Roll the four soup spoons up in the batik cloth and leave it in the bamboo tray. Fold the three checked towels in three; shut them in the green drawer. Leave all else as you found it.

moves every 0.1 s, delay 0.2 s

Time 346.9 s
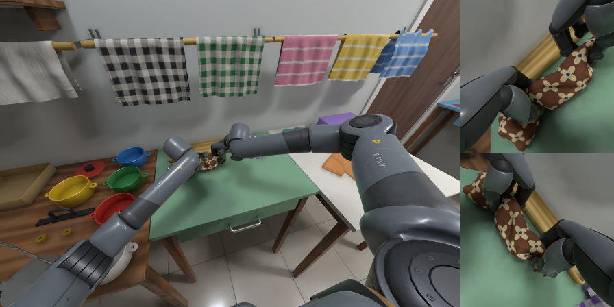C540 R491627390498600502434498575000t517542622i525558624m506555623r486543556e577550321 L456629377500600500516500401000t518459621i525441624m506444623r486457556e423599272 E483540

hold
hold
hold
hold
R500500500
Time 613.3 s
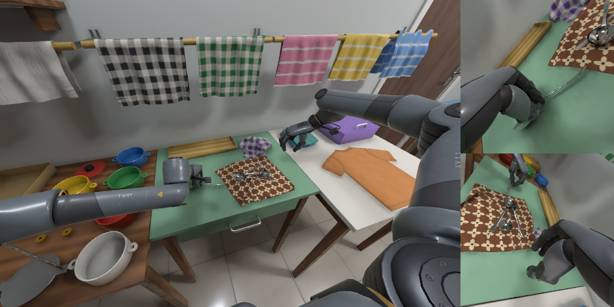C540 R573609390494600501403494523030t516524624i526570625m506570624r487540567e599536304 L467631353500600500496500400000t517458622i524447624m506450623r487460563e396560274 E483540

Lt501494498i500504499m500502499r500500497
Lt501498500i500502500m500501500
Lt500499500m500500499r500499498
Lm500501499
Lt500497499r500499500
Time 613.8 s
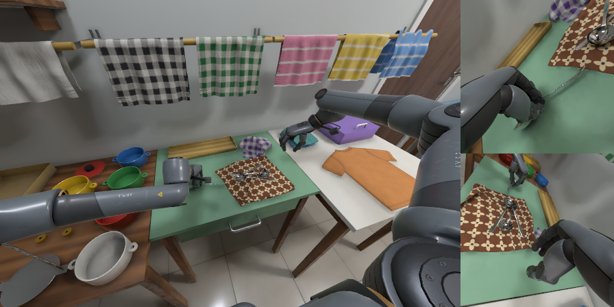C540 R573609390494600501403494523030t516524624i526570625m506570624r487540567e599536304 L467631353500600500496500400000t517459622i524447624m506450624r487460559e396560274 E483540

L500498500t501496499i500503499
L500497500t500497499
L500495500i500502499
L500494500
L500494500
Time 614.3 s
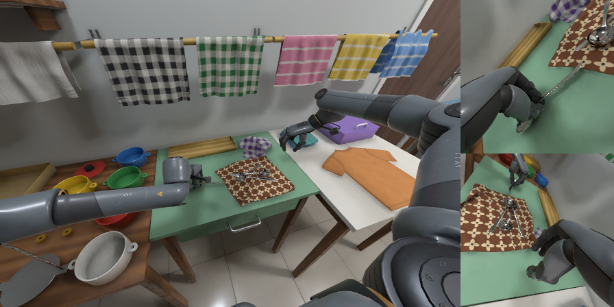C540 R573609390494600501403494523030t516524624i526570625m506570624r487540567e599536304 L467630353500600500496500400000t517459623i524447624m506450623r487458558e396560274 E483540

L500494500
L500494500
L500494500
L500495500
hold
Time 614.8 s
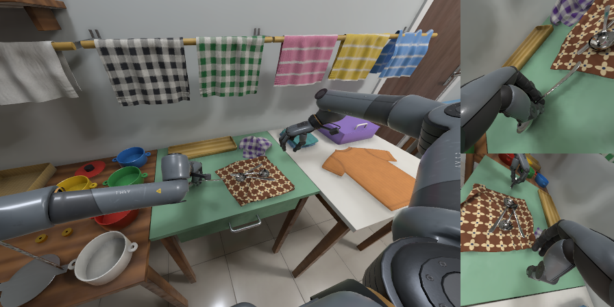C540 R573609390494600501403494523030t516524624i526570625m506570624r487540567e599536304 L467627353500600500496500400000t517459623i524447624m506450623r487458558e396558274 E483540

hold
L500499500
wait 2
L500499499
L501498500
L501497500
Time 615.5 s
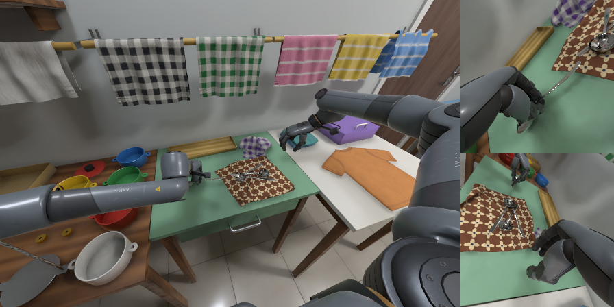C540 R573609390494600501403494523030t516524624i526570625m506570624r487540567e599536304 L467626353500600500496500400000t517459623i524447624m506450623r487458558e396558274 E483540

L501496500
L501495500
L501495500
L501495500
L501496500
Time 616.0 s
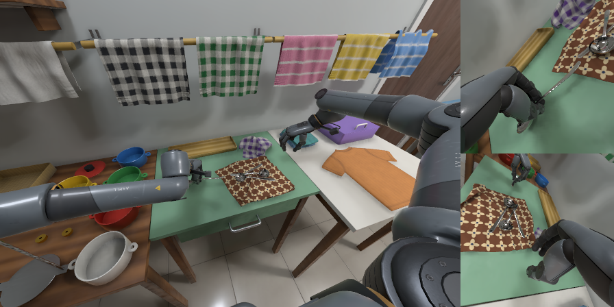C540 R573609390494600501403494523030t516524624i526570625m506570624r487540567e599536304 L468624353500600500496500400000t517459623i524447624m506450623r487458558e396557274 E483540

L500497500
L500498500
hold
hold
hold
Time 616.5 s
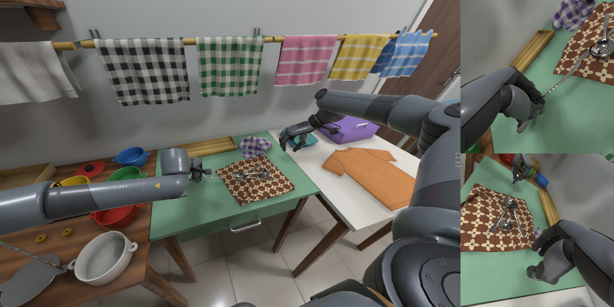C540 R573609390494600501403494523030t516524624i526570625m506570624r487540567e599536304 L468622353500600500496500400000t517459623i524447624m506450623r487458558e396556274 E483540

L504499500
L509498502501499500500
L514497504502498500500
L517497504502498500500
L520496504502498500500e514501511
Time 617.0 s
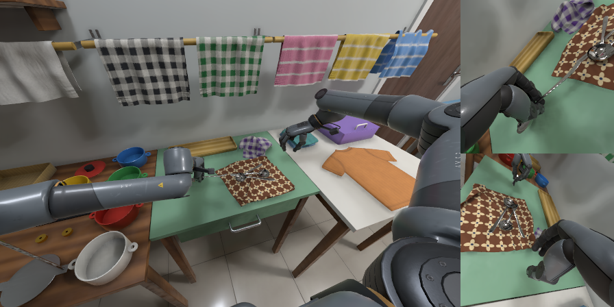C540 R573609390494600501403494523030t516524624i526570625m506570624r487540567e600536304 L471622354500600501497501400000t517459623i524447624m506450623r487458558e397556275 E483540

L520496505503498500500e515498512
L519497505503498500500e516501512
L519498504502498500500
L520497505502498500500
L520498504503497500500
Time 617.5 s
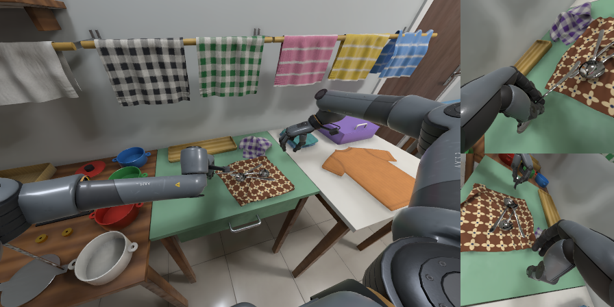C540 R573609390494600501403494523030t516524624i526570625m506570624r487540567e599536304 L481620357500600505501505400000t517459623i524447624m506450623r487458558e404558281 E483540

L520498504503497500500
L519499504502498500500
L519499505503499501500
L520499505503498501500e518500508
L520500504503498501500e520498509
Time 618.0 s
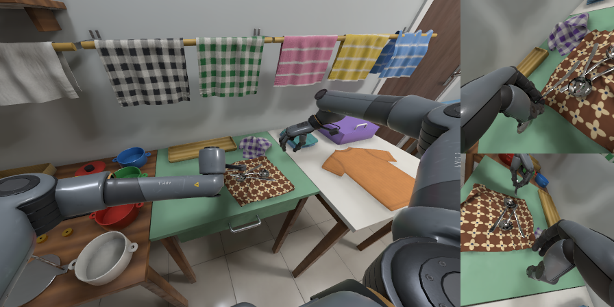C540 R573609390494600501403494523030t516524624i526570625m506570624r487540567e599536304 L492620360499600509505509401000t517459623i524447624m506450623r487458558e413560286 E483540

L520500504503498501500
L520499504503498501500
L520499504503498501500
L520500504503498501500
L520500504502498501500
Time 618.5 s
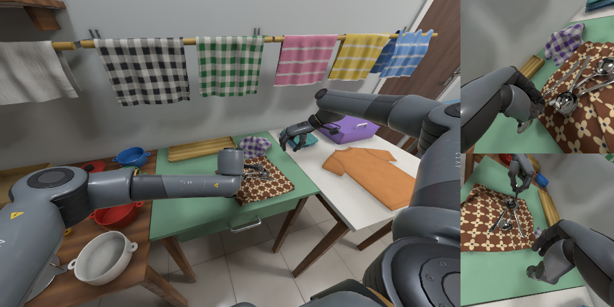C540 R573609390494600501403494523030t516524624i526570625m506570624r487540567e599536304 L503619362497599514509514401000t517459623i524447624m506450623r487458558e424560290 E483540

L520499504502498501500
L520499504503498501500
L520500504503499501500
L519501505503499500500e521499502
L516504505502499500500
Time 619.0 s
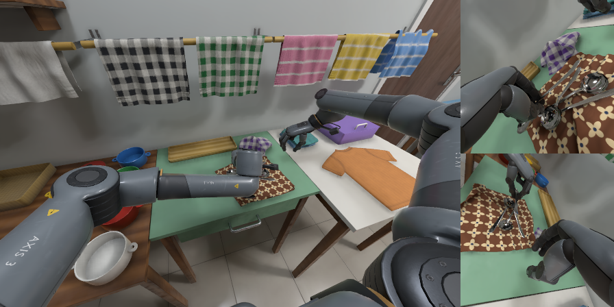C540 R573609390494600501403494523030t516524624i526570625m506570624r487540567e599536304 L513619365494598518513519403000t517459623i524447624m506450623r487458558e437562292 E483540

L513508503
L509508502
L505505502
L502502501
hold
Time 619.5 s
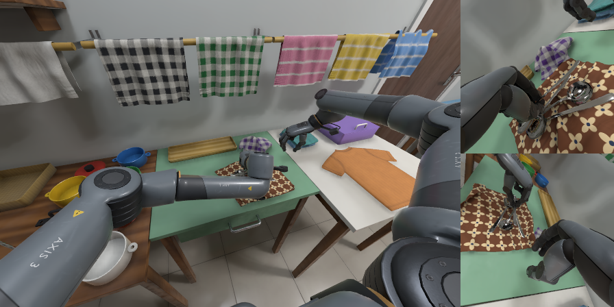C540 R573609390494600501403494523030t516524624i526570625m506570624r487540567e599536304 L521622367494598520513521403000t517459623i524447624m506450623r487458558e446564293 E483540

hold
L500501499500500501500
hold
L501502499500499502500
L501503499499499503500
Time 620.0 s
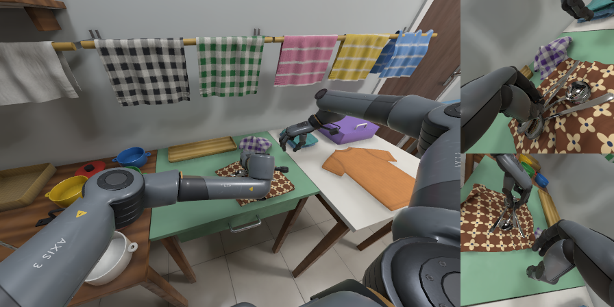C540 R573609390494600501403494523030t516524624i526570625m506570624r487540567e599536304 L521623367493598520513521403000t517459623i524447624m506450623r487458558e447564293 E483540

L501503499499499503500
L500502500500500502500
hold
hold
hold
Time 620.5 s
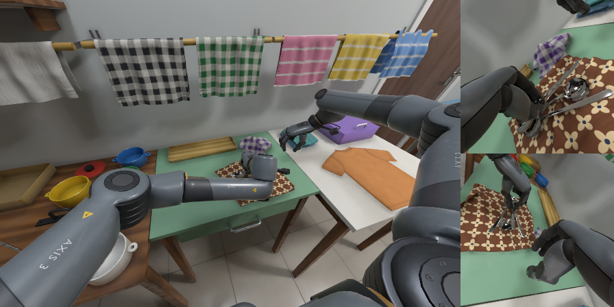C540 R573609390494600501403494523030t516524624i526570625m506570624r487540567e599536304 L521625367489597519513521403000t517459623i524447624m506450623r487458558e450564293 E483540

Lt501500500i500499500m500498501r500501504
Lt500502501i500498500m500496501r500501505
Lt500504501i500496500m500494501r500501506
hold
hold
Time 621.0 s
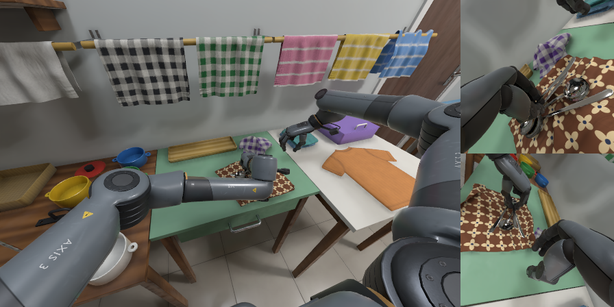C540 R573609390494600501403494523030t516524624i526570625m506570624r487540567e599536304 L521625367489597519513521403000t517461623i524446624m506447624r487459562e450564293 E483540

Lr500500501
Lt500502500i500498500m500497500
hold
Lm500498500
hold
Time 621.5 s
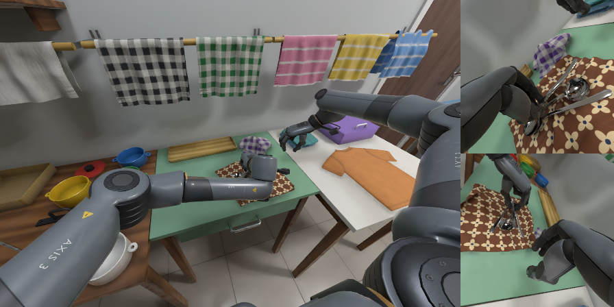C540 R573609390494600501403494523030t516524624i526570625m506570624r487540567e599536304 L521625367489597519513521403006t517464624i525442624m506442625r487460565e450564293 E483540

Lt500502500i500498500m500498500r500500501
hold
Lt500502500
hold
Lt500501500i500499500m500499500
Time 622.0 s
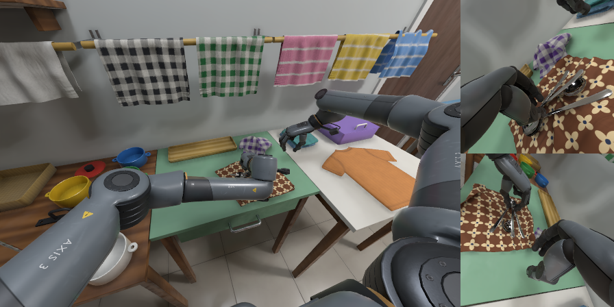C540 R573609390494600501403494523030t516524624i526570625m506570624r487540567e599536304 L521625367489597519513521403011t517467624i525440624m506439625r487460566e450564293 E483540

hold
hold
hold
L500498499
L501496498
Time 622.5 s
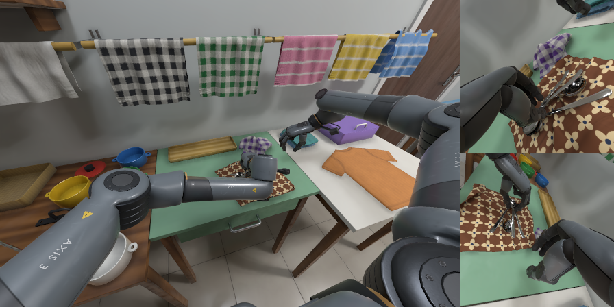C540 R573609390494600501403494523030t516524624i526570625m506570624r487540567e599536304 L521625367489597519513521403013t517468624i525439624m506438625r487460566e450564293 E483540

L501493498
L500492498t500503500i500497500m500498500
L500492499499499499500t500505500i500495500m500495500
L501492501497497498500t500502500i500498500m500498500
L503493503496496497500t500506500i501494500m500494500
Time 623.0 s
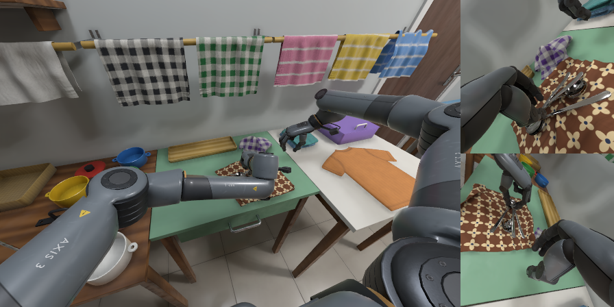C540 R573609390494600501403494523030t516524624i526570625m506570624r487540567e599536304 L521622366489598519513521403016t517469624i525437624m506437625r487460566e449563293 E483540

L506495504495496497500t500502500i500498500m500498500
L506497504494495496500t500507500i501493500m500493500
L506500504494494495500t500502500i500498500m500498500e513493500
L505502504495495495500t500507500i501494500m500494500e511492500
L504503503496496496500t500502500i500499500m500499500e510494500
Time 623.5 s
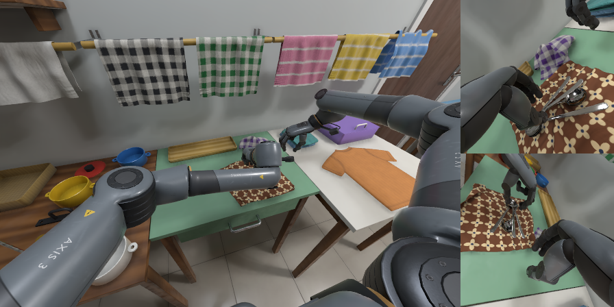C540 R573609390494600501403494523030t516524624i526570625m506570624r487540567e599536304 L524619368494599509522510403030t517476624i526430624m506430625r487460566e453563293 E483540

L502503501497497498500t500507500i501494500m500494500e508495500
L502502500499498499500t500511500i501490500m500490500
Lt500515500i501485500m500485500
L500501500t500515500i501485500m500485500
hold
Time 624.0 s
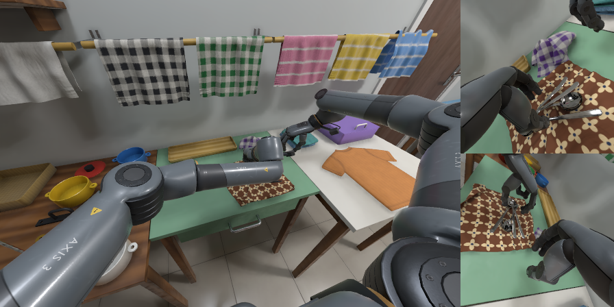C540 R573609390494600501403494523030t516524624i526570625m506570624r487540567e599536304 L526621368499600503529504404050t516487624i527420625m506420625r487460566e458560292 E483540

hold
hold
hold
hold
hold
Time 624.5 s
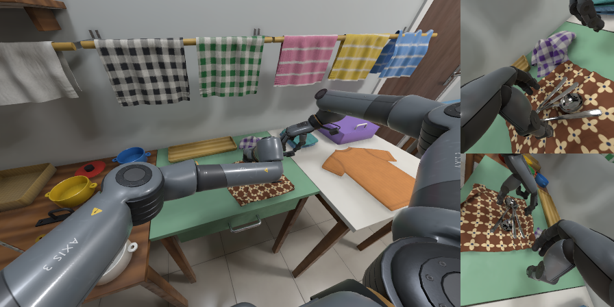C540 R573609390494600501403494523030t516524624i526570625m506570624r487540567e599536304 L526621368499600504529504404075t516499624i528408625m506407625r487460566e458560292 E483540

hold
L500503502499500500500e504495500
L501506503t500501500i500501500e506494499
L502509503t501500500e508496499
L503512503499500499500t501498500m500501500e510499499
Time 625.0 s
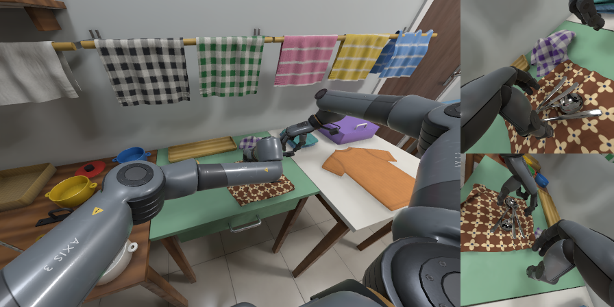C540 R573609390494600501403494523030t516524624i526570625m506570624r487540567e600536304 L526622369499600503529503404075t516499624i528408625m506407625r487460566e459559292 E483540

L501514503t500497500i500502500e509501499
L500513502t500499500i500501500
L500511500
L500507500
hold
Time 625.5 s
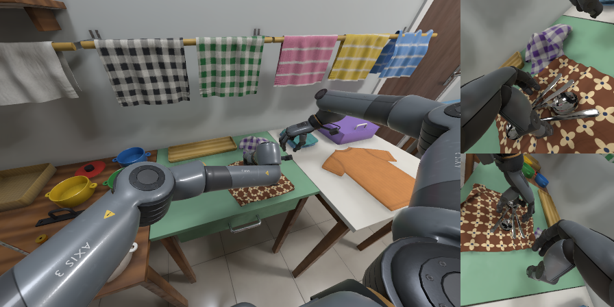C540 R573609390494600501403494523030t516524624i526570625m506570624r487540567e599536304 L527629370499600502529502404072t517497624i528409625m506408625r487460566e463559292 E483540

hold
hold
Lt500498500i500503500m500503500
Li500502500m500501500
Lt500494500i500504500m500503499r500500498
Lt500501500i500501500m500501500r500500501
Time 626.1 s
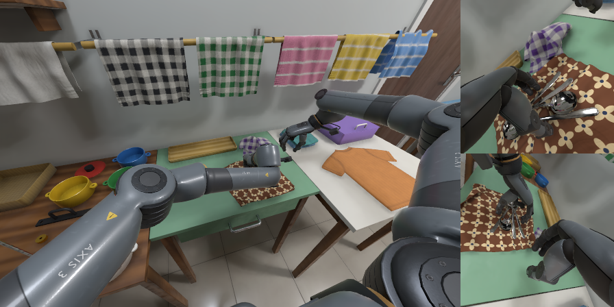C540 R573609390494600501403494523030t516524624i526570625m506570624r487540567e599536304 L527630370499600502529502404070t517497624i527411624m506410625r487460566e463560291 E483540

Lt500496500i500504500m500503500r500500499
Lt500498500m500503500r500500501
Lt500499500i500502500m500501500
Lt500495500i500504500m500503500r500500499
Lt500496500m500505500r500500501
Lr500500501
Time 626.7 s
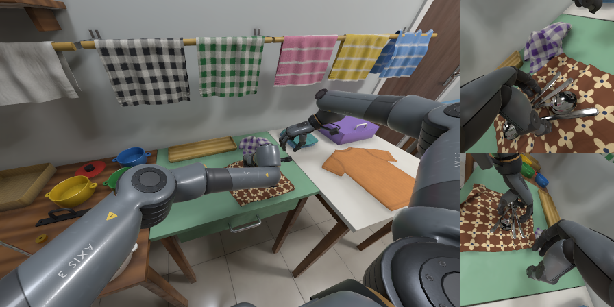C540 R573609390494600501403494523030t516524624i526570625m506570624r487540567e599536304 L527630370499600502529502404062t517493624i527416624m506413624r487460566e463560291 E483540

Li500502500m500501500r500500501
Lt500494500i500504500m500502500r500500498
Lr500500497
Lt500493500i500504500m500504500r500500497
Lt500493499i500505500m500504499r500500497
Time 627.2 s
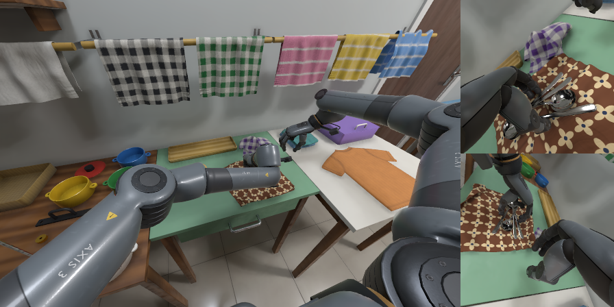C540 R573609390494600501403494523030t516524624i526570625m506570624r487540567e599536304 L527630370500600502529502404051t517487624i527421625m506418624r487460566e463560291 E483540

Lt500494499i500505500m500505499r500500497
Li500504500r500500497
Lt500495499i500505499m500504500r500500497
Lt500497500i500504500r500500497
Lt500495499i500504499m500503500r500499498
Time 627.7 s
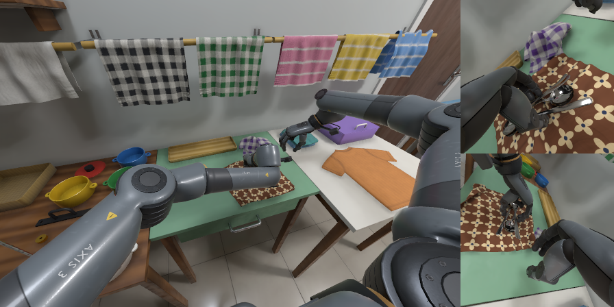C540 R573609390494600501403494523030t516524624i526570625m506570624r487540567e599536304 L527630370499600502529502404039t517480623i526426625m506424624r487460561e463560291 E483540

Lt501495500i500504500m500503500
Lt501494499i500505499r500499499
Lm500502500r500499499
Lt501494499i500505499m500502500r500499499
Lt500497500i500503500m500501500r500499499
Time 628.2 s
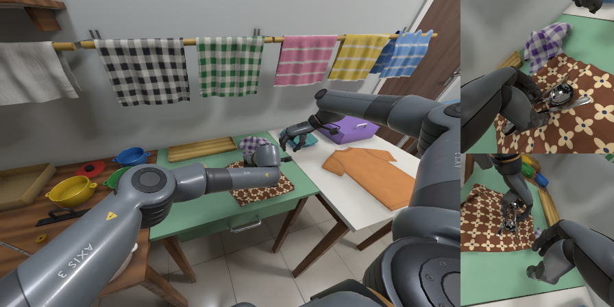C540 R573609390494600501403494523030t516524624i526570625m506570624r487540567e599536304 L527630370499600502529502404032t517477623i526429624m506429624r487459558e463560291 E483540

Lt500496500i500504500m500501500
Lt501495500i500504500m500501500
Lt501494499i500505499m500502500
Lt501494499m500502500
Lt501494499i500505499m500502500
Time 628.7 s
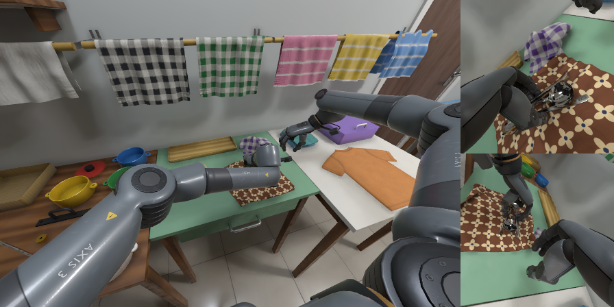C540 R573609390494600501403494523030t516524624i526570625m506570624r487540567e599536304 L527630370500600502529502404028t516475623i526431625m506431624r486457557e463560291 E483540

Li500503500m500502500
Lt500497500i500502500
Lt499505501i500496501m500499501r500502510
Lt499507502
Lr500502507
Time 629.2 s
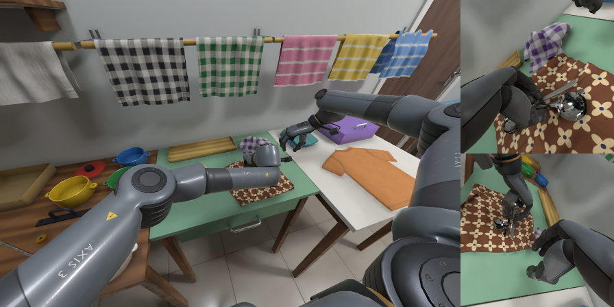C540 R573609390494600501403494523030t516524624i526570625m506570624r487540567e599536304 L527630370500600502529502404019t517470623i525436624m506433624r486458557e463560291 E483540

Lt500501500r500500502
hold
hold
hold
hold
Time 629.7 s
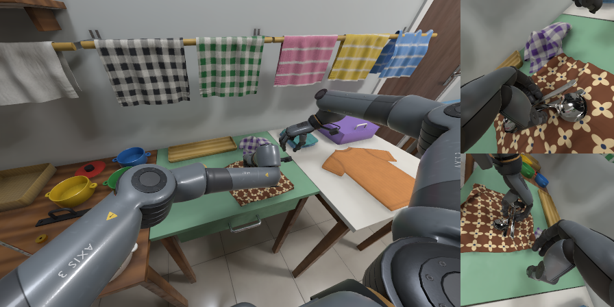C540 R573609390494600501403494523030t516524624i526570625m506570624r487540567e599536304 L527630370499600502529502404026t517475624i525432625m506432625r487460566e463560291 E483540

hold
hold
hold
hold
hold
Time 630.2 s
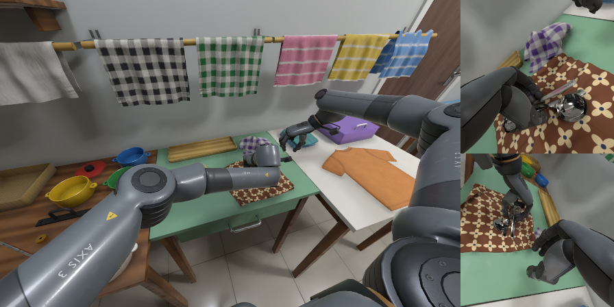C540 R573609390494600501403494523030t516524624i526570625m506570624r487540567e599536304 L527630370499600502529502404026t517475623i525432625m506432625r487460566e463560291 E483540

hold
hold
hold
Lt500498500i500501500m500502500
Lt500497500
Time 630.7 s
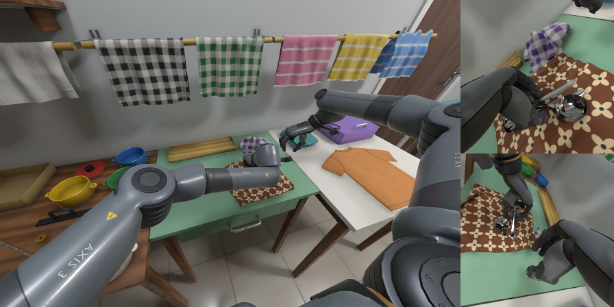C540 R573609390494600501403494523030t516524624i526570625m506570624r487540567e599536304 L527630370499600502529502404026t517475623i525432625m506432625r487460566e463560291 E483540

Lt501494499i500503499m500503499r500500498
Lt501493498i500504499m500503498r500500497
Lt501494499m500503499r500500497
Lt500496499r500500497
Lr500500497
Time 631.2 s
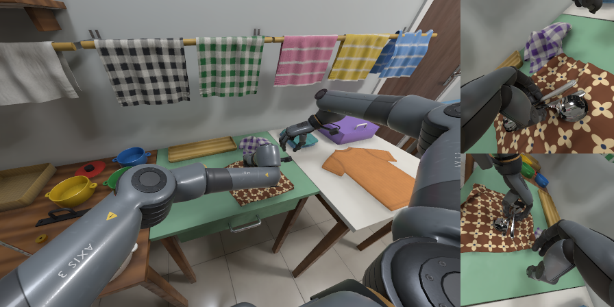C540 R573609390494600501403494523030t516524624i526570625m506570624r487540567e599536304 L527630370499600502529502404017t517469622i525435624m506435623r487460564e463560291 E483540

Lt500497500i500502500m500502500r500500497
Lt500499500i500501500m500501500r500500497
Lt500498500i500502500m500502500r500499497
L499500500t500497499i500502500m500503499
Lt500496499i500502500r500499498
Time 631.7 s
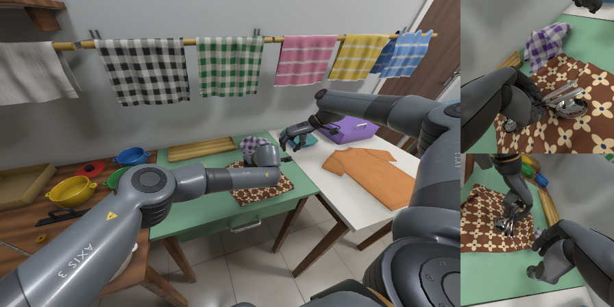C540 R573609390494600501403494523030t516524624i526570625m506570624r487540567e599536304 L527630370499600502529502404014t517467622i525436624m506437624r487459559e463560291 E483540

Li500502499r500499499
Lr500499499
L500500501i500502500
hold
hold
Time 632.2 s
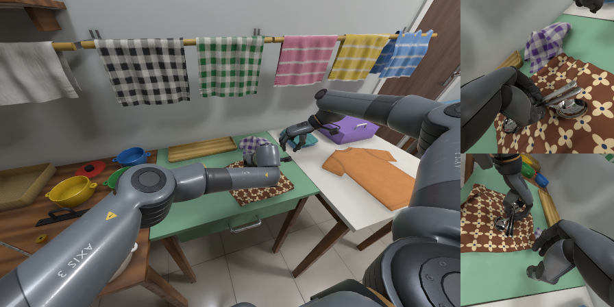C540 R573609390494600501403494523030t516524624i526570625m506570624r487540567e599536304 L527630370499600502529502404011t517466622i525438623m506438623r486458557e463560291 E483540

Lm500502500
Lt501496500m500503500
hold
Lt500496499i500502499
Lt500496499i500503500m500503499
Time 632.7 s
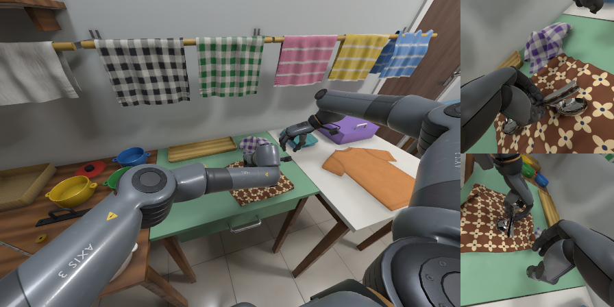C540 R573609390494600501403494523030t516524624i526570625m506570624r487540567e599536304 L527630371500600502529502404010t517465623i525439624m506439624r486458557e463560291 E483540

Lt500496499
Li500502500m500503499
Lt500496499i500502499m500503499
hold
hold
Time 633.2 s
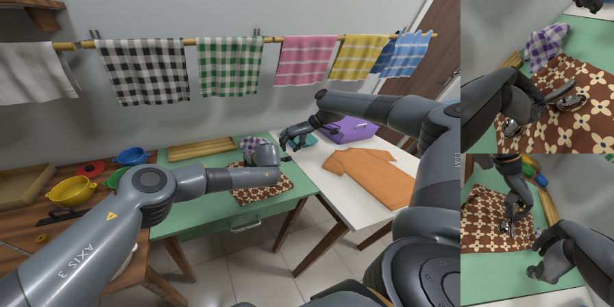C540 R573609390494600501403494523030t516524624i526570625m506570624r487540567e599536304 L527630371500600502529502404007t517464623i525441624m506440624r486458557e463560291 E483540

hold
hold
hold
hold
hold
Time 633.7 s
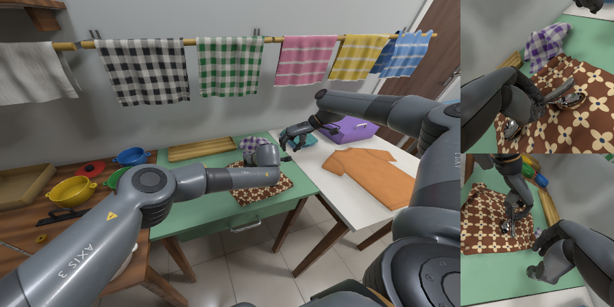C540 R573609390494600501403494523030t516524624i526570625m506570624r487540567e599536304 L527630371499600502529502404006t517464623i525441624m506441624r486458557e463560291 E483540

hold
hold
hold
hold
hold
